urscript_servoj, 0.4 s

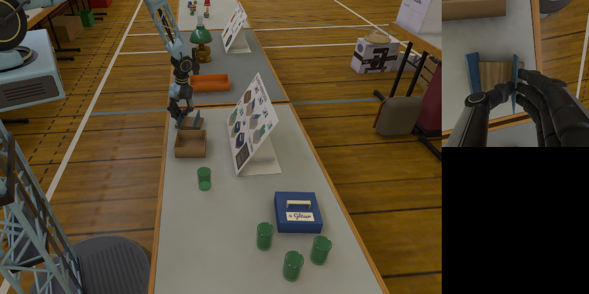R joints -34 77 -6 84 31 24 -140, 630 358 62, -9 7 -99, -80 59 11, 0, tips 0 -13 175, 30 10 178, 0 10 178, -30 9 178. Torso joints 813. Base. Camera 208 -919 893, 35 70 -62, 89 -46 -1
servoj([-0.5911, 1.3515, -0.1014, 1.4696, 0.5375, 0.4123, -2.4407])
rq_move(255)
set_thumb([0.000, -0.013, 0.175])
set_index([0.030, 0.010, 0.178])
set_middle([0.000, 0.010, 0.178])
set_ring([-0.030, 0.009, 0.178])
set_torso([0.813])
set_base([0.000, 0.000, 0.0000])

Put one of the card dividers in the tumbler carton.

servoj([-0.5699, 1.2418, -0.1012, 1.5882, 0.5478, 0.4000, -2.5136])
set_thumb([0.000, -0.007, 0.173])
set_index([0.030, 0.008, 0.177])
set_middle([0.000, 0.007, 0.177])
set_ring([-0.030, 0.005, 0.176])
